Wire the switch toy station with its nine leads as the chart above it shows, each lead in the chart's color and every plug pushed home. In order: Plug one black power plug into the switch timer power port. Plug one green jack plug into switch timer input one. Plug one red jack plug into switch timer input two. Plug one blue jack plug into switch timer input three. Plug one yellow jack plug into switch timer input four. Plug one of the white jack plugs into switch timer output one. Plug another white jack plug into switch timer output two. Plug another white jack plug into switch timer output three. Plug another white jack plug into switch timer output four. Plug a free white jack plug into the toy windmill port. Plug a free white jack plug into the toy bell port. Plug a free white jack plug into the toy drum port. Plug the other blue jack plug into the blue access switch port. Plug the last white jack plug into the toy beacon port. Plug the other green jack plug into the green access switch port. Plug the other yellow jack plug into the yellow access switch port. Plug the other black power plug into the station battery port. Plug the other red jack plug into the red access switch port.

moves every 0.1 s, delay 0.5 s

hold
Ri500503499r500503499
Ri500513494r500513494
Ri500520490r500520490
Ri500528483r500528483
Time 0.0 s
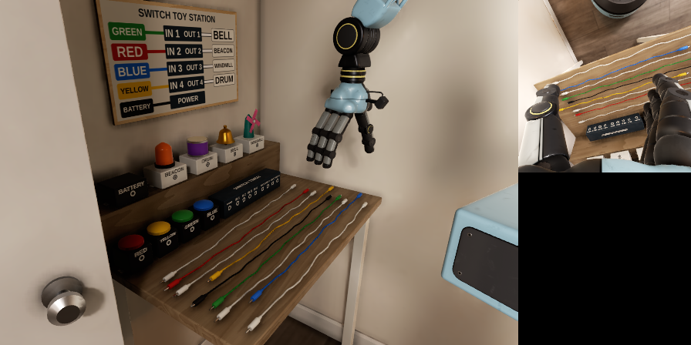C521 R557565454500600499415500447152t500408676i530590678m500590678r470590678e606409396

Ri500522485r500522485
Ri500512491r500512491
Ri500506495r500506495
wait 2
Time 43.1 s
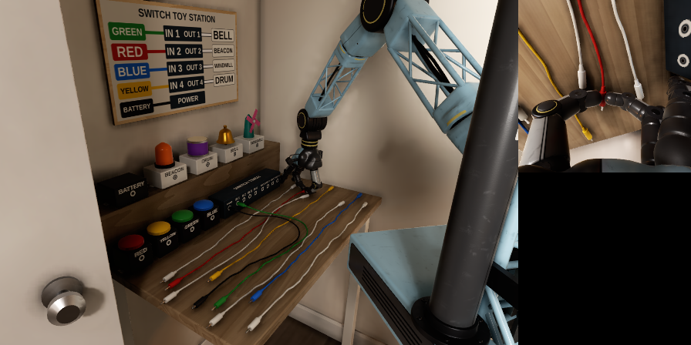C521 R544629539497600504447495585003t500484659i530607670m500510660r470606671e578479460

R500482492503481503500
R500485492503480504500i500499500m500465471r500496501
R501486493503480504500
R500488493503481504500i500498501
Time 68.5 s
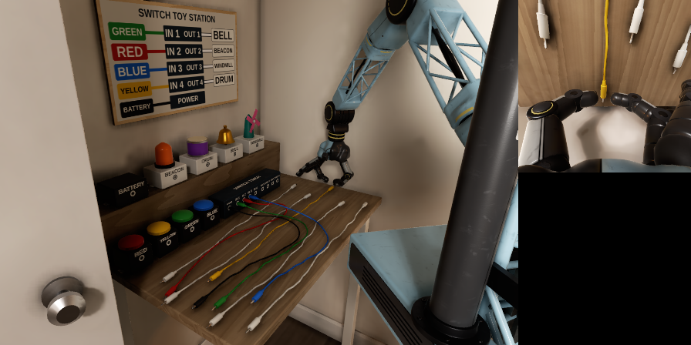C521 R569626545498600505419495559018t500478658i530625657m500519660r470621660e592476461

hold
R499501499
R499502498
R499502498
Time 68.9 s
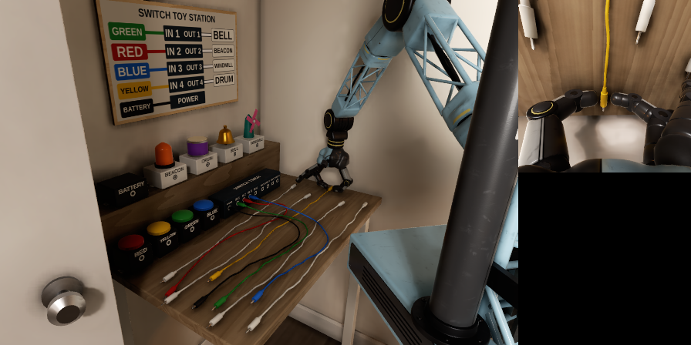C521 R569632545498600505419495558018t500478658i530625657m500519660r470621660e592479464

Rt500500501
hold
hold
R499499499t500502501m500497500r500503497
R499497499t500504501m500495500
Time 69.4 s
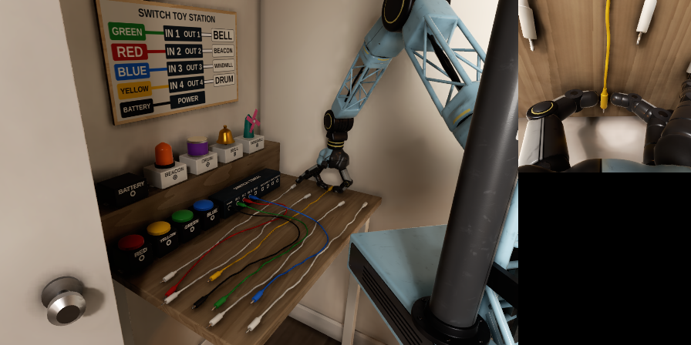C521 R569632544498600506419495558018t500478657i530625657m500519660r470621660e591479464

R499497500
Rt500504500m500495500r500504496
Rt500504500m500495500
Rt500504500m500495500
Rt500504500m500495500
Rt500502498i500499501m500495497r500504496
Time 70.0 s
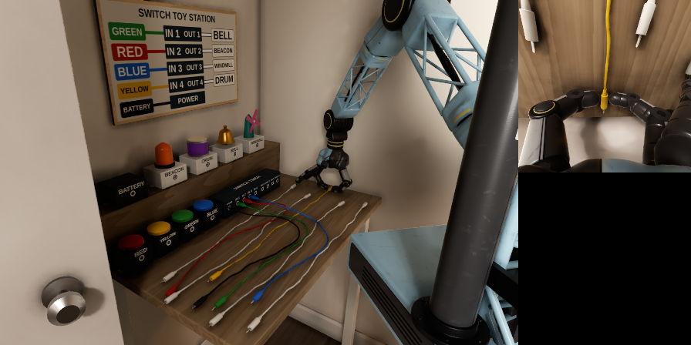C521 R569632544498600506419495558011t500481658i530625657m500516660r470620661e591478463

Ri500497503r500503497
R500498500t500503497m500493496r500502498
R500496500t500504498i500496504r500502498
R500491500500499500500t500505498i500495504m500493497r500502498
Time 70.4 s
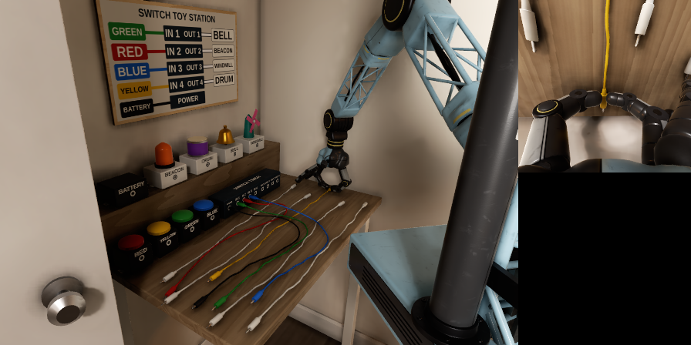C521 R569631544498600506419495558004t500484658i530625657m500512660r470620661e591478463

R501486500501497501500i500495504m500492496
R501477499502492503500
R501471498502486505500t500506497i500497502m500490495r500503497
R499470497502483506500
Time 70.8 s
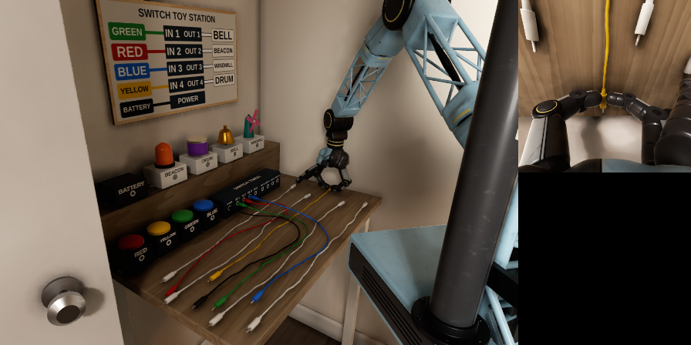C521 R569631544498600506419495558004t500484658i530622659m500511660r470618663e591478463

R498474495502481506500t500507496i500498502m500489494r500503497e527486488
R496478493502481506500
R496480492501481506500t500508496i500498501m500487493
R494482491500482507500t500509495i500499500m500487492r500505496
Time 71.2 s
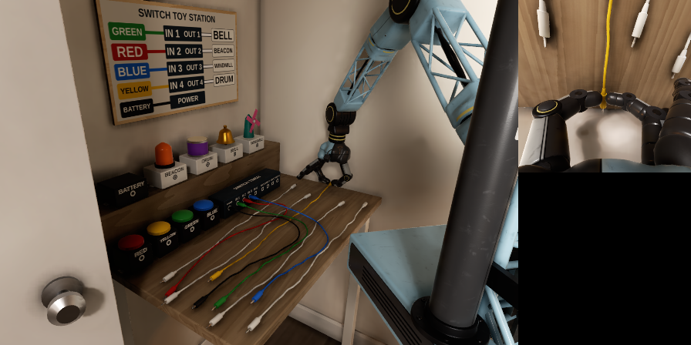C521 R569622544494600507413491549004t500484658i530617663m500511660r470615665e597473459

R491485490500481507500
R487489489500481507500t500510494i500499501m500485491r500504497
R483493487499481507500
R479496485498481507500i500497502m500484490
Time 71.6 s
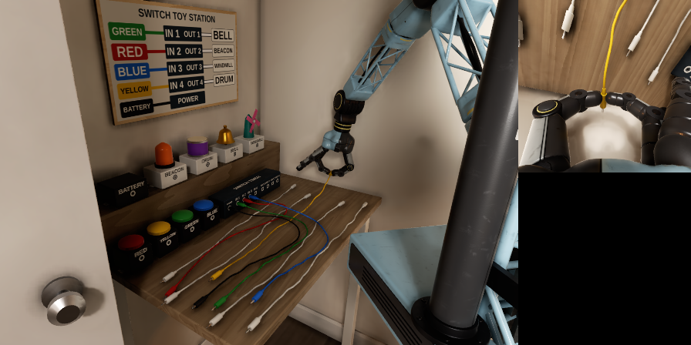C521 R567614542485599508405483527004t500484658i530615665m500511660r470613667e605469455

R475498484498481507500
R472500483498482507500t500511493i500498501m500482489r500501499
R470503481498482507500
R467505480497481507500t500512493i500499501m500481488
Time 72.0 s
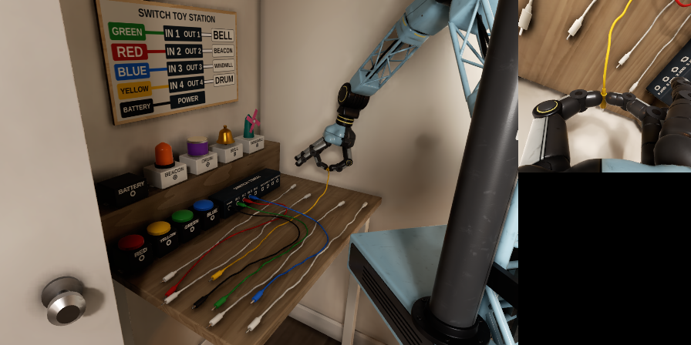C521 R562607537473596502404473498003t500484658i530613666m500511661r470615665e618468454

R466506479497481506500
R465507479496481506500t500513492i500498501m500480487r500502498
R464507479496481506500i500498501m500479486
R463507479496482506500
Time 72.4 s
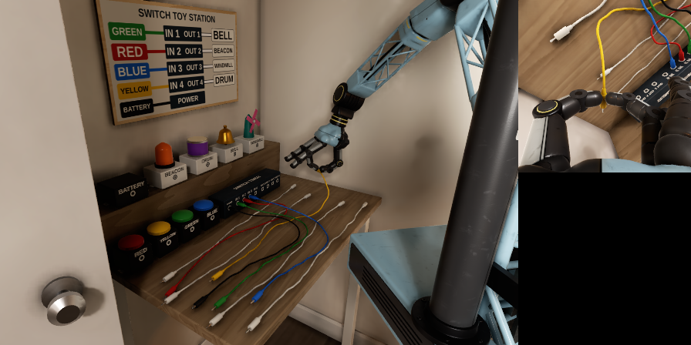C521 R552607530466594493409466476003t500484658i530611667m500511661r470615666e621470456

R463508479495482505500t500514491i500499501m500478485r500504497
R463508479495481505500
R463510481495481505500t500515491i500498501m500476484r500504497
R463514484495484504500
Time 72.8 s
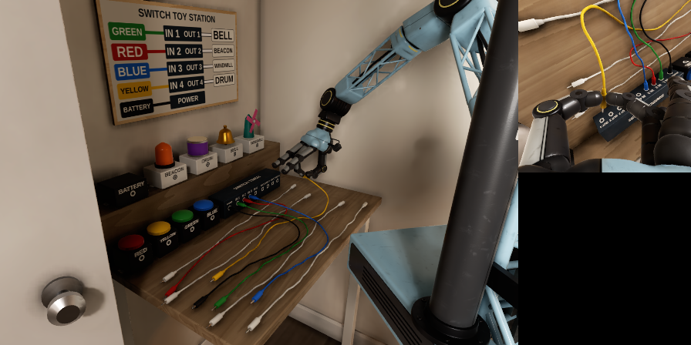C521 R538609522462590479422457455003t500484658i530609669m500511661r470612668e622477462

R465518489496487503500t500516490i500498501m500475483
R473522498497492502500t500516489i500498501m500475481
R482522505499497501500
R490517506t500517488i500498501m500473480r500502498
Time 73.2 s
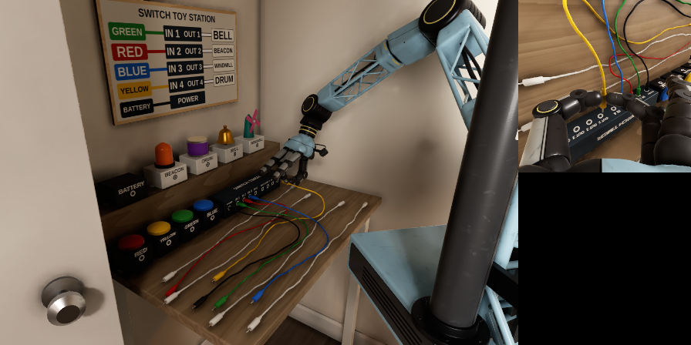C521 R521613512464585461443447437003t500484658i530608670m500511661r470611668e616490472

R494511504
Rt500518488i500498501m500472479
R499501501
Rt500519487i500498501m500471478r500505497
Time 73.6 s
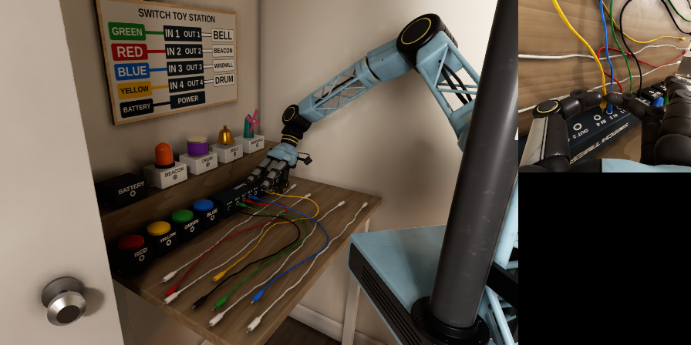C521 R510621510467582453453443433003t500485659i530605671m500511661r470611668e608502480

hold
Rt500520486i500498501m500470476r500504497
R500500501
R499500501i500498501m500469475
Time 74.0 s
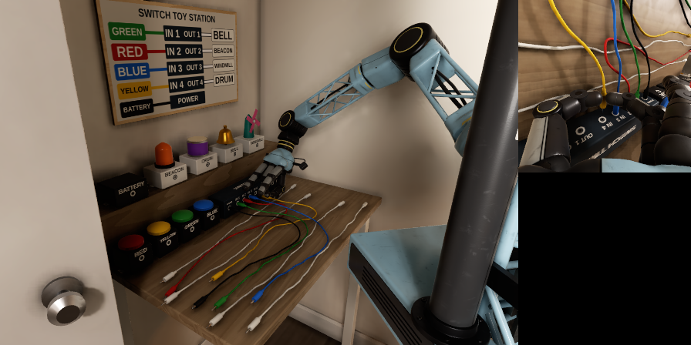C521 R508624511467582453452443433003t500485659i530604671m500511661r470607671e606505481

R497500503
R494499504t500521485i500498501m500468474r500503498
R492499505
R492499505t500522484i500498502m500467472
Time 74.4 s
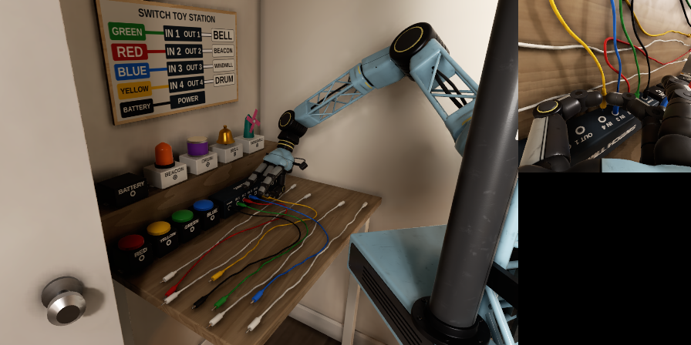C521 R508624511467582454452443433003t500485659i530602672m500511661r470608670e606505481

R493500505
R494500505i500498501m500466471r500502499
R495500504t500523483i500497501r500501499
R496499503m500465470
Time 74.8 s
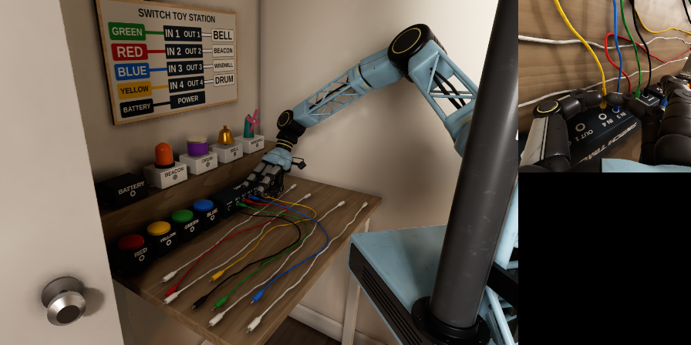C521 R506624513467582454452443433003t500485659i530600673m500511661r470607671e604506482

hold
Rt500524482i500499501m500464469r500496502
hold
Ri500498501m500464468r500494503
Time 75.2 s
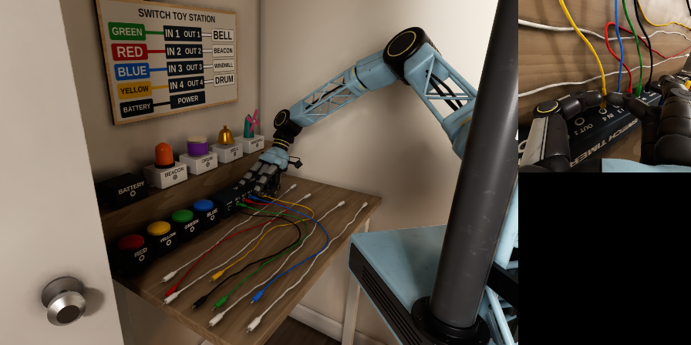C521 R504624515467582453452443433003t500485659i530598675m500511661r470609670e602507482

Rr500494503
R498499502
R495499503r500494503
R493499505
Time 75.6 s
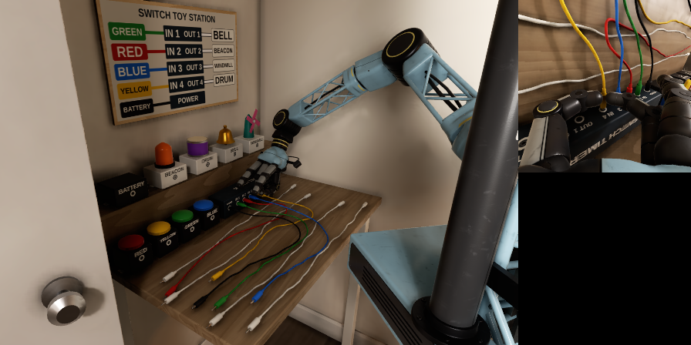C521 R503624515467582454452443433003t500485659i530596676m500511661r470605671e602508482

R491499506
R491499506r500497501
R494499504
R495499504
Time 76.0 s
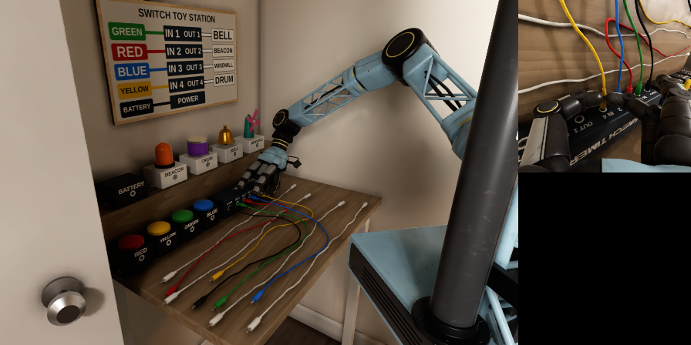C521 R503624515467582453452443433003t500485659i530595676m500511661r470599674e601508482

R497499503
R497498502
R498499502
hold
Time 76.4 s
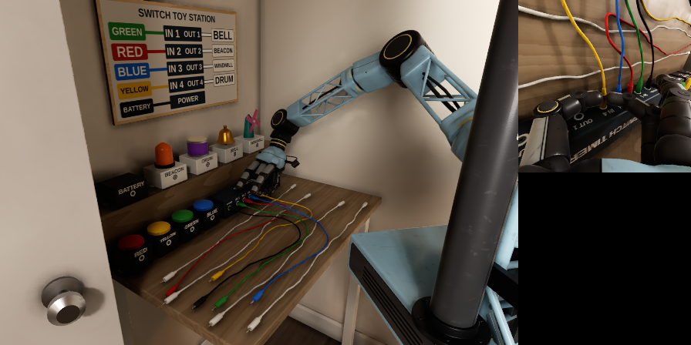C521 R502624516467582453452443433003t500485659i530595676m500511661r470595676e600509483

hold
R498499501t500513492m500479487
R499499500t500500499m500499500
Rt500499500m500501500
R500499500t500499500
Rt500499500m500501500
Rt500498500m500502500
Rt500494500i500502499m500505500r500502499
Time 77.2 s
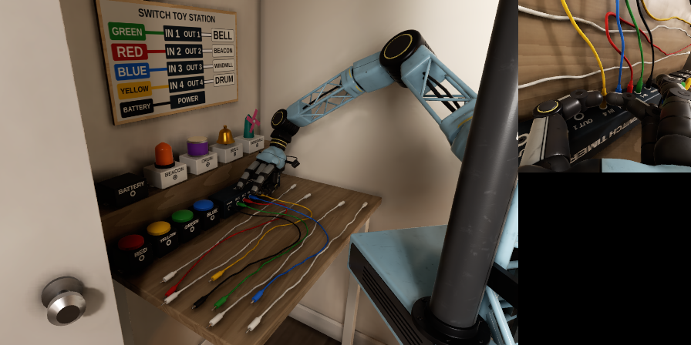C521 R502624516467582454452443433003t500485659i530595676m500511661r470594676e600509483

Rt500492499i500515492m500508499r500515492
Rt500495499i500517491r500520489
Rt500498500i500516490r500520488
Ri500516489m500501500r500515489
Rt500501500i500513490r500510492
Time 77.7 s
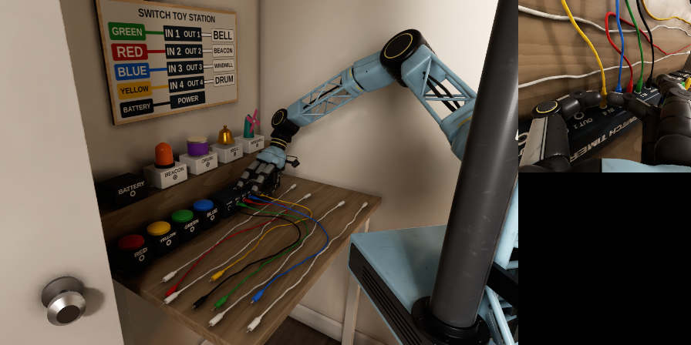C521 R502624516467582454452443433006t500483659i530595676m500512661r470594676e601508483

R500499500i500509492r500507494
R502497500
R504494501501500499500i500505496
R510488500502501498500i500505496
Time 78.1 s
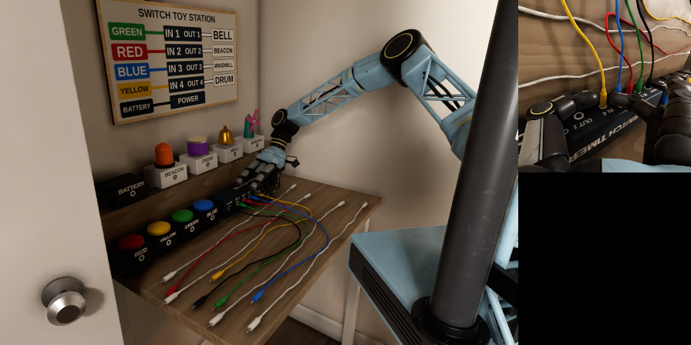C521 R502624516467582454452443433019t500477658i530612667m500520660r470615665e601508483

R515481498503504497500r500501499
R523475492504510497500i500503497
R528473486504516497500
R530478485504519497500
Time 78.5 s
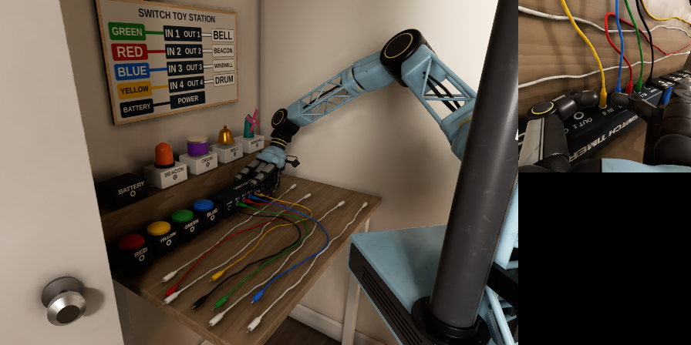C521 R502623516467582454452443433019t500478658i530620661m500520660r470623658e601508482

R529485490503519496500
R527492495503519496500
R527494498503519495500
R526496499503519495500
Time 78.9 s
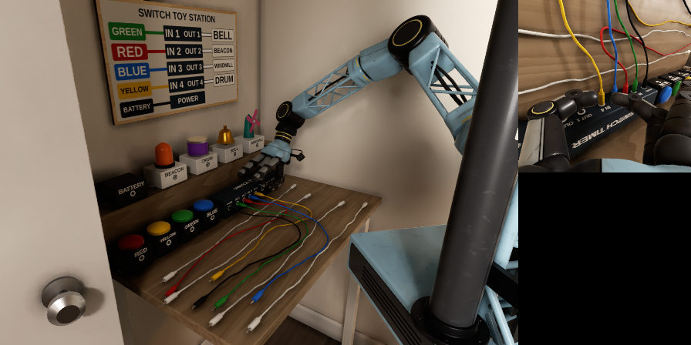C521 R508617515467585459446448434018t500478658i530624658m500520660r470624657e605498478

R525498501503519495500
R525499501502519495500
R525498501502519494500
R524498501501519494500
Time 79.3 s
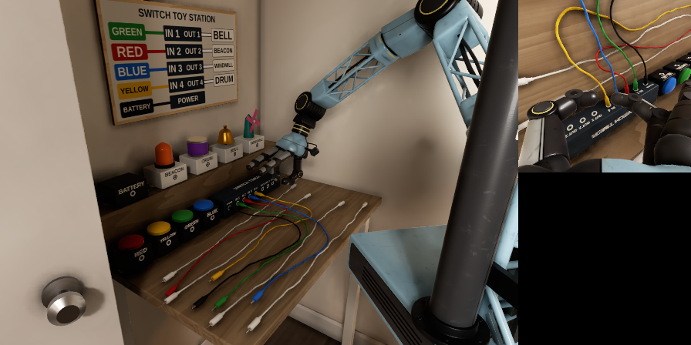C521 R519610511463589474427454449018t500478658i530625657m500520660r470625657e614480465

R524499501501519494500
R525499502501519494500
R525499501501519493500
R524500502500519493500
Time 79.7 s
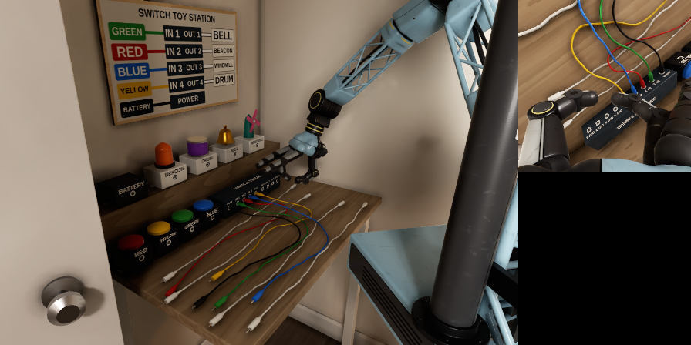C521 R531609511464593489412462473018t500478658i530625657m500520660r470625657e614467453

R525501502499519494500
R526502502499519494500
R526502501499519493500
R525504501498519493500
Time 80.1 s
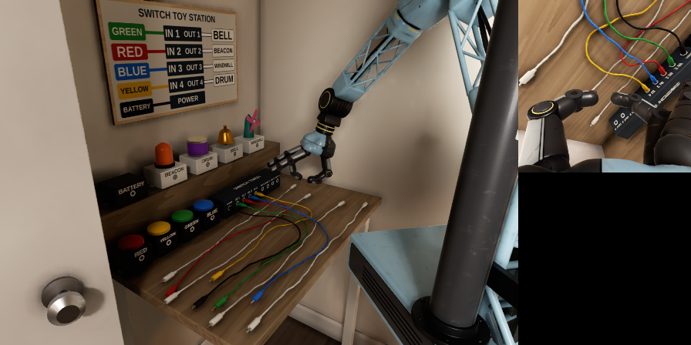C521 R541609512470595499405470498018t500478658i530625657m500520660r470625657e609460445

R526505503498519494500
R529509503498519494500
R530512503497519494500
R529517503497518495500e485506507
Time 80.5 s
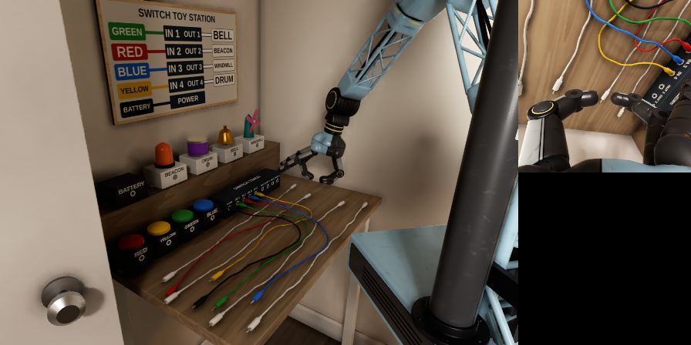C521 R552609513479598505406478525018t500478658i530625657m500520660r470625657e603456440

R529519503497516495500
R523515502498512496500
R515510501498508497500
R507505500
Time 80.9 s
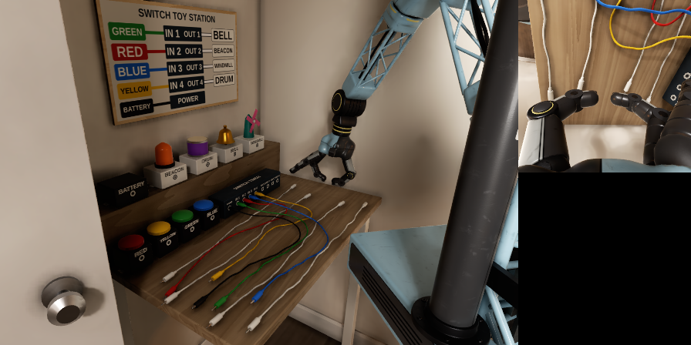C521 R564612514489599506415487550018t500478658i530625657m500520660r470625657e598456440

R502502500500501499500
hold
R500499500
hold
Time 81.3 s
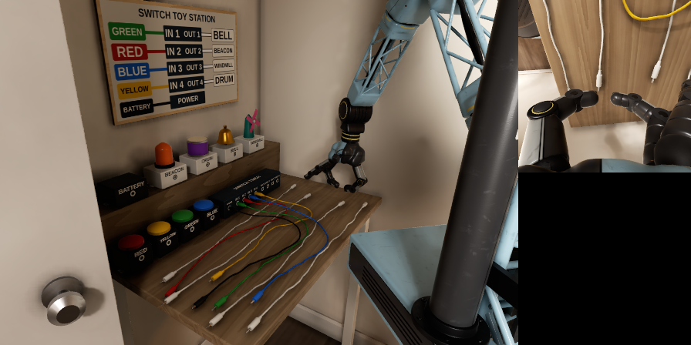C521 R574619515495600504426494567018t500478658i530625657m500520660r470625657e595459443

R499502498
R497506497501500501500
R494511493
R492516491501499502500
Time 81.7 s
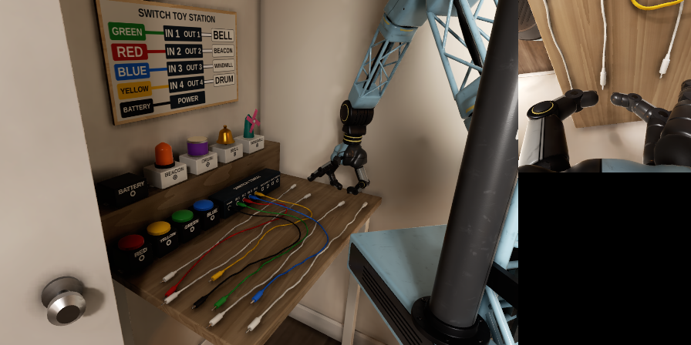C521 R575620515496600503428495569018t500478658i530625657m500520660r470625657e594459443

R491519490501499502500
R494519493501499501500
R496516496
R498514498
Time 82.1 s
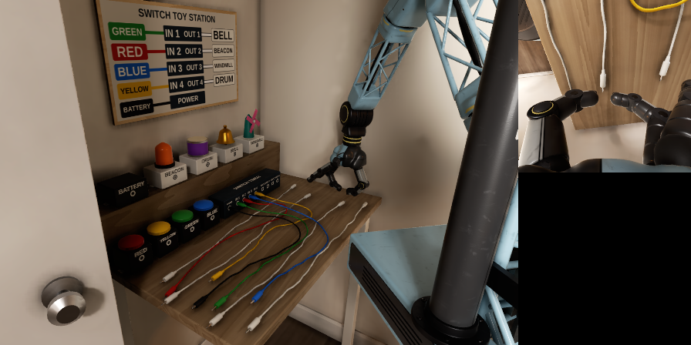C521 R574622514495600504428494569018t500478658i530625657m500520660r470625657e594459444

R500510499
R500506500501500501500
hold
hold
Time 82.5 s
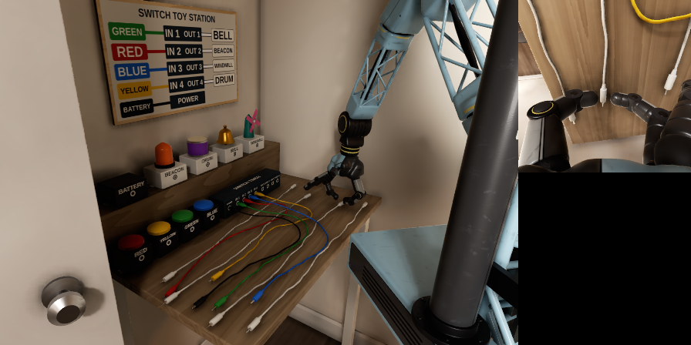C521 R571629511494600505427492568018t500478658i530625657m500520660r470625657e593462447

hold
R500499500t500503501m500497500
R500497500500500500500t500504501m500495500
Rt500504500m500495500
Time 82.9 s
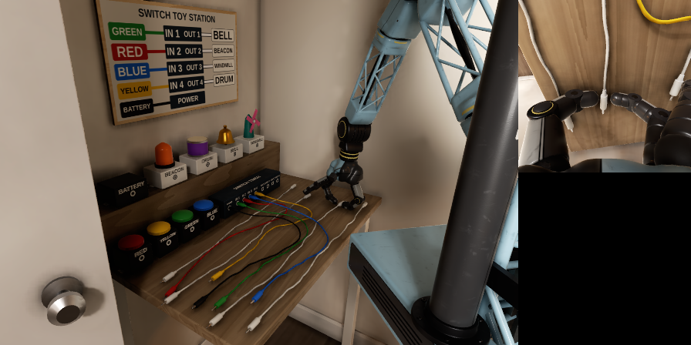C521 R571632510493600506427491568018t500478657i530625657m500520660r470625657e593464449

Rt500504500m500495500
Rt500504500m500495500
Rm500495500
Rt500504500m500495500
Rt500502498i500499501m500495497r500499501
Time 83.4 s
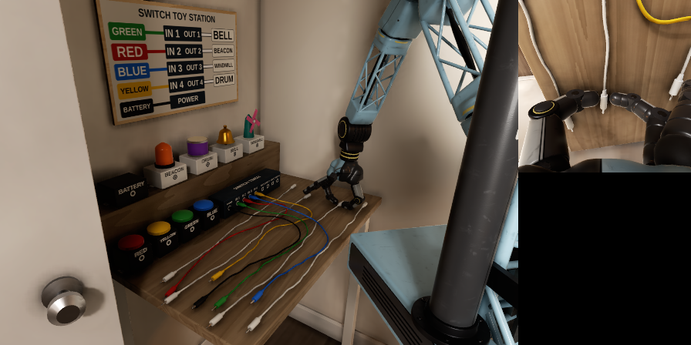C521 R571631510493600506427491568012t500481658i530625657m500517660r470625657e593463449

Ri500497503r500497503
R500499500t500504497i500495504m500493496r500496504
R500496500r500495504
R500492500500499500500t500505498i500497503m500493497r500498502
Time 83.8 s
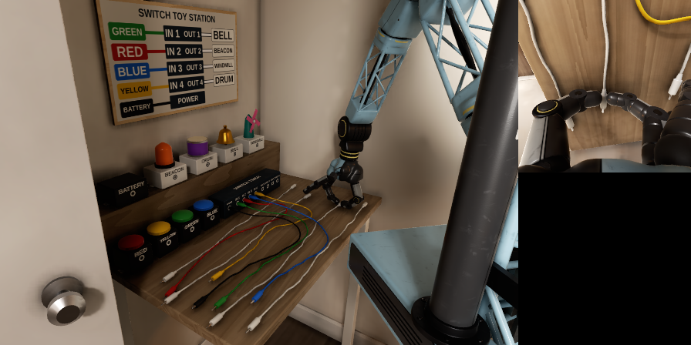C521 R571631510493600506427491568004t500484658i530625657m500512661r470625657e593463448

R500487500500498500500t500506497i500497503m500492496r500499501
R500479500502492502500i500496503m500491495r500498502
R500472500503486503500i500499501m500490495r500499501
R501471499503482504500t500507496m500489494
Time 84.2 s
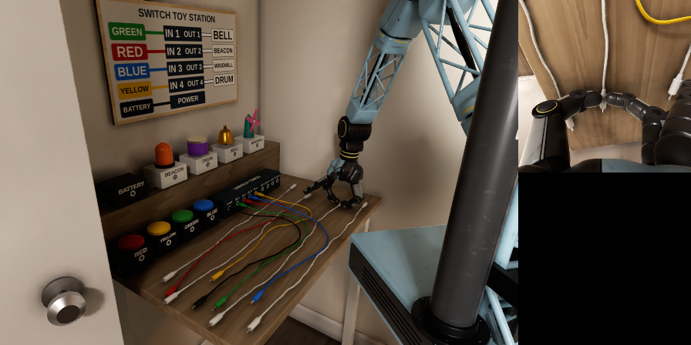C521 R571631510493600506427491568004t500484658i530621660m500511660r470622660e593463448

R499475499502482505500i500499501
R498480499502482506500t500508495i500499500m500488493r500499500
R497481499502481506500
R495483499502481506500t500509495i500500499m500486492r500499501
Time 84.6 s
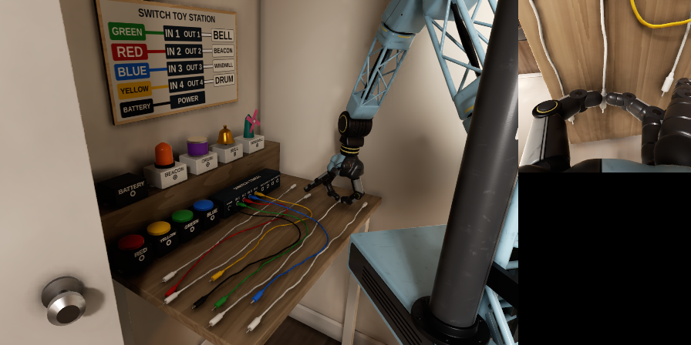C521 R571624511491599507422489562004t500484658i530617664m500511660r470619662e598458443

R494485500501482506500i500496503r500495504
R491489500500482506500
R487492501500481506500t500510494i500496503m500484491r500498501
R483495502500481506500i500497502m500484490r500499500
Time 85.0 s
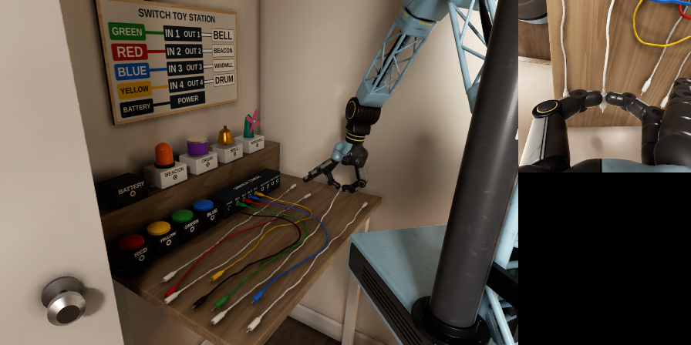C521 R570614510483598508410481539004t500484658i530616664m500511660r470618663e610455438

R481497503500482506500t500511493m500483489r500498501
R479499503500482506500
R477500504499482506500t500512493i500498501m500482489r500497502
R475502504498481506500m500481488r500497502
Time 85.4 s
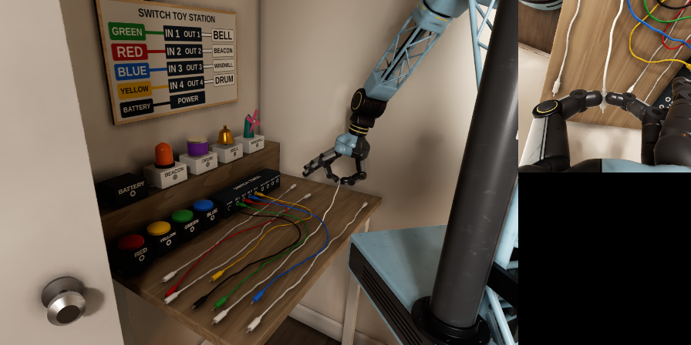C521 R567608510474596503404474514003t500484658i530614666m500511660r470614666e620456439

R473504504498481506500
R472505505498482506500t500513492i500499501m500480487r500498501
R470505505498482506500t500514491i500498501m500479486r500498501
R469506505498482506500
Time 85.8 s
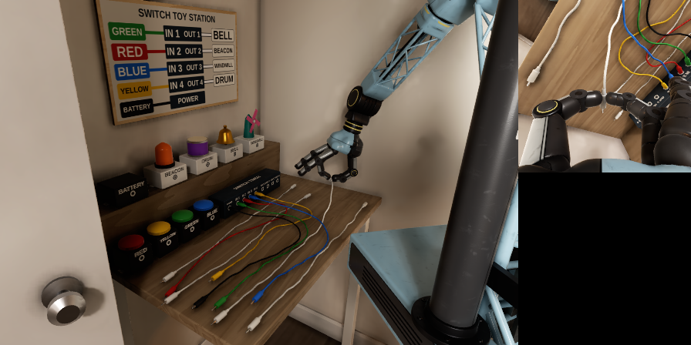C521 R559607511467594496407466488003t500484658i530612667m500511660r470612667e626462445

R469507505497482505500i500498501m500478485r500499501
R469507505497482505500
R468507505497481505500t500515490i500499501m500476484r500498501e484532528
R467508505496481505500
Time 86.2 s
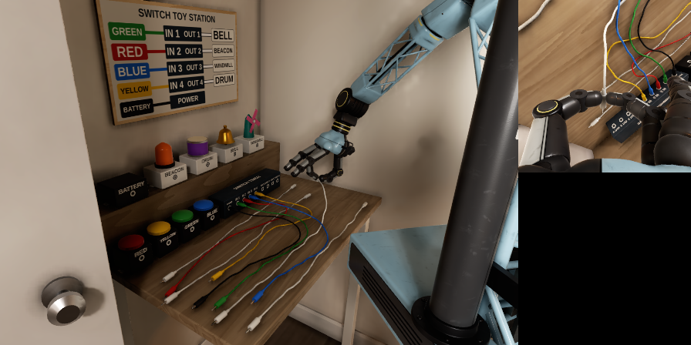C521 R547608513462591484416459465003t500484659i530610668m500511660r470609669e629472456

R466510506496482504500t500516490i500498501m500475483r500498501
R467515509496484503500
R469518510497487503500t500517488i500498501m500474481r500498501
R476521509498492502500
